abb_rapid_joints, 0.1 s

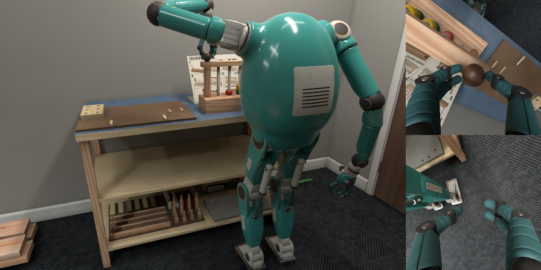R joints -33 18 -15 51 136 -15 -14, -98 -324 413, 30 13 -94, -24 -95 -21, 39, tips 0 -29 145, 12 28 147, -12 28 147. L joints 94 80 -62 124 111 -95 7, 344 228 1093, 1 -1 -100, -49 87 -1, 42, tips 0 30 146, 12 -29 146, -12 -29 146. Torso joints 486. Base. Camera -1053 707 1237, 89 -29 -37, -31 -95 -1
T_ROB_R: MoveAbsJ [-32.9,17.5,-14.9,51.3,136.2,-14.7,-14.4], vmax, fine, tool0;
T_ROB_R: g_MoveTo 39.5;
T_ROB_R: Set_thumb [0.0,-28.8,145.5];
T_ROB_R: Set_index [11.5,27.7,146.7];
T_ROB_R: Set_middle [-11.5,27.7,146.7];
T_ROB_L: MoveAbsJ [94.4,80.3,-62.1,124.5,111.1,-95.4,7.0], vmax, fine, tool0;
T_ROB_L: g_MoveTo 42.2;
T_ROB_L: Set_thumb [0.0,30.4,145.6];
T_ROB_L: Set_index [11.5,-28.7,146.3];
T_ROB_L: Set_middle [-11.5,-29.2,146.2];
Set_torso [486.3];
Set_base [0.0,0.0,0.0];

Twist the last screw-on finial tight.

T_ROB_R: g_MoveTo 39.7;
T_ROB_R: Set_thumb [0.0,-28.5,145.2];
T_ROB_R: Set_index [11.5,28.0,146.2];
T_ROB_R: Set_middle [-11.5,28.0,146.2];
T_ROB_L: MoveAbsJ [95.9,80.6,-63.9,124.7,111.2,-94.8,34.4], vmax, fine, tool0;
T_ROB_L: g_MoveTo 41.8;
T_ROB_L: Set_thumb [0.0,29.4,145.5];
T_ROB_L: Set_index [11.5,-28.5,146.3];
T_ROB_L: Set_middle [-11.5,-29.4,146.2];
Set_base [-0.1,0.2,0.0];
